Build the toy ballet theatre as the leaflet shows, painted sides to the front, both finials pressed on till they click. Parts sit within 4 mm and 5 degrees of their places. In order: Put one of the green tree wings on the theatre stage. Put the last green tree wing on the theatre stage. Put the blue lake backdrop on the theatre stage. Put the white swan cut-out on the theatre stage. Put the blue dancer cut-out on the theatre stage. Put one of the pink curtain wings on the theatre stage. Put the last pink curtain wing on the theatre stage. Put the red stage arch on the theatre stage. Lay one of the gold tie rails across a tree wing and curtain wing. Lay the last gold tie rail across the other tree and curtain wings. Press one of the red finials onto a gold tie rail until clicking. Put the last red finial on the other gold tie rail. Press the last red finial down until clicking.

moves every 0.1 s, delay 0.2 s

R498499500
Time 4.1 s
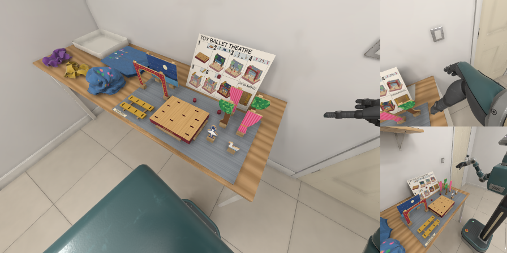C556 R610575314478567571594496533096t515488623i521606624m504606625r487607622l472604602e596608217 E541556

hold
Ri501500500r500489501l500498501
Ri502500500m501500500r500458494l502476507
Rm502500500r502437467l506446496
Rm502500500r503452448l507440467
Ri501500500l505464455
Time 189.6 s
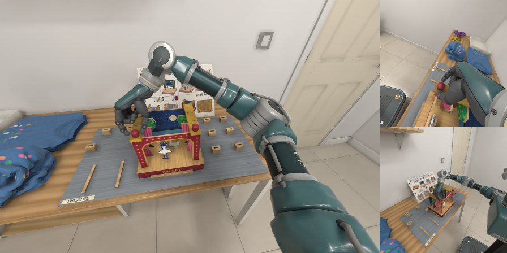C540 R458570327500596474401496484016t515525624i516569625m506544574r490541566l479539559e553558326 E483540

R500499496515500503500
R499499497512500502500
R499500497508500501500
R499500497505500500500
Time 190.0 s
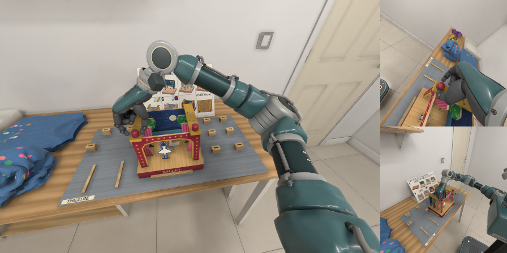C540 R458569327496600497402496483016t515525624i516569625m506544574r490540566l478539560e557556325 E483540

hold
hold
Rt499501500i499498500
Rt500503500i500495500
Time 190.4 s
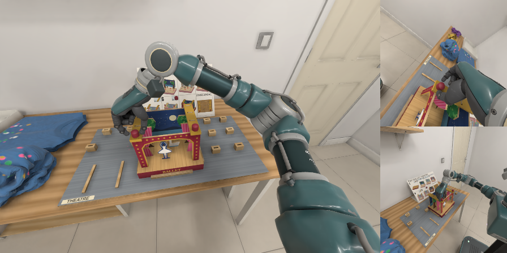C540 R458569327496600500402496483016t515526624i515569625m506544574r490540566l478539560e557555325 E483540

Ri500495500
Rt500503501i500495500
Rt500503501i500495500
Rt499504500i500494500
Rt500503499i500496499
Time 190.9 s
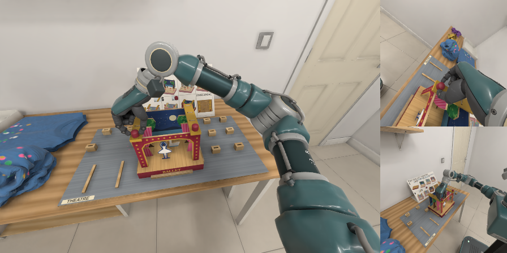C540 R458569327496600500402496483010t515528625i515563626m506544574r490540566l478539560e557555325 E483540

Rt501508497i501492497m500500498r500500498l501501498
Rt501514496i502487495m500500497r500500497
Rt501515495i502487495r500500497l501501497
Rt501515496i502487496m500500497r500500497
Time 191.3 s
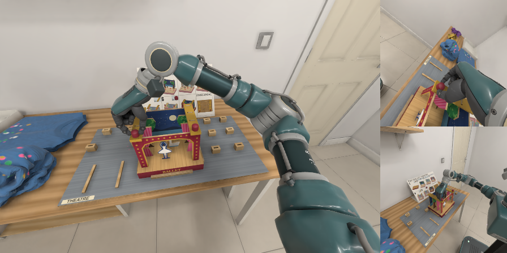C540 R458569327496600500402496483009t515529624i515561625m506544573r490540565l479539558e557555325 E483540

Rt502515496m500500497r500500497l500500498
Rm500500497r500500497l500500498
Rm500500497r500500497l500500498
hold
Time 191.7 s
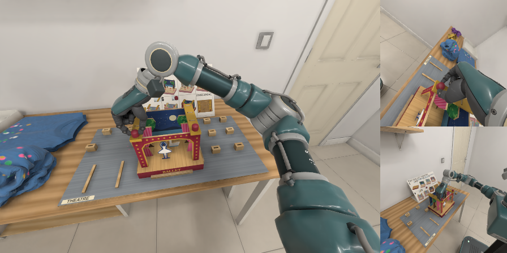C540 R458570326496600500402496483008t515530624i515561625m506544570r490540561l479540555e557555325 E483540

Ri502486495m500500497r500501497l500501498
hold
Rt502517495i503484494m500500497l500501498
R500502499t503525491i505476490m500500497r500501499
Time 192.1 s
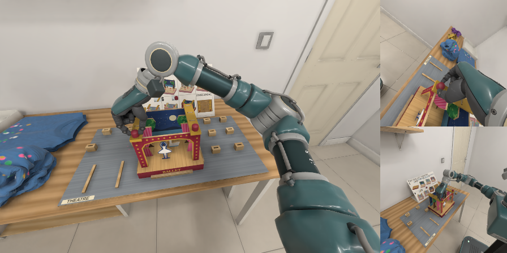C540 R458570326496600500402496483008t515530624i515561625m506545566r490541557l478541552e557555325 E483540

R500504499t503528489i505474488l500501499
R499505499t503528489i505473488r500501499
R499507499r500501499
R499509499500500500500
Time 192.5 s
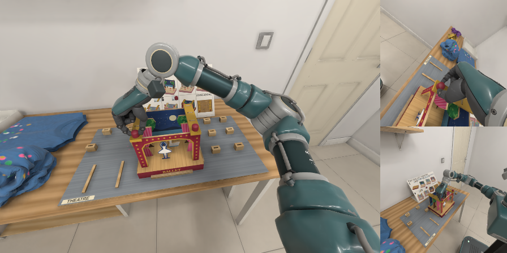C540 R458570327496600500402496483007t515531624i516561625m506545563r490542556l478542551e557556325 E483540

R499510499
R499512499
R499514499
R499512499
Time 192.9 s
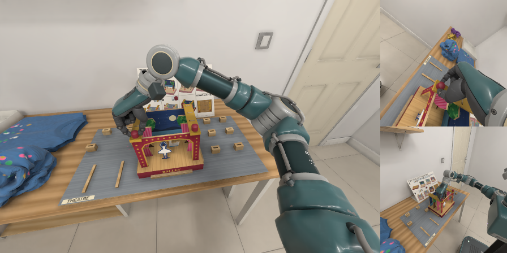C540 R458571327495600500402495483007t515531624i517561625m506545563r490543556l478542551e557557325 E483540

R500508499
R499505499
R499503499
R500503499
